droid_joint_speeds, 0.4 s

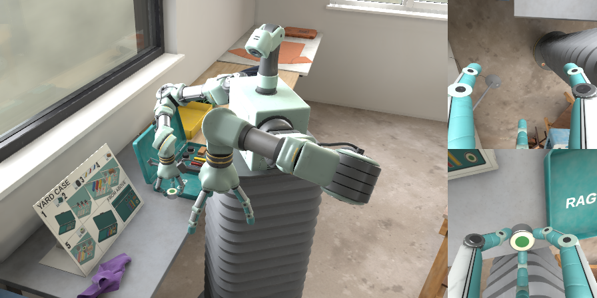R joints 61 51 -97 129 -148 98 35, 302 -220 88, -9 -2 -100, -95 -28 9, 40, tips 0 -28 146, 24 14 146, -24 15 146. L joints 2 111 23 134 -95 113 -78, 269 363 447, 0 0 -100, 0 -100 0, 142, tips 0 82 147, 71 -41 147, -71 -41 147. Torso joints 492. Base. Camera 470 1083 1079, -24 -82 -52, -97 26 4

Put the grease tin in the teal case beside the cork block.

[-0.33, 0.84, 0.04, 0.24, -0.01, -0.46, 0.10, 0.82, 0.000, 0.000, 0.000, 0.000, 0.000, 0.000, 0.000, 0.000, 0.000, -0.01, 0.00, 0.00, 0.00, 0.00, -0.01, 0.00, 0.00, 0.000, 0.000, 0.000, 0.000, 0.000, 0.000, 0.000, 0.000, 0.000, 0.000, 0.000, 0.000, 0.000]
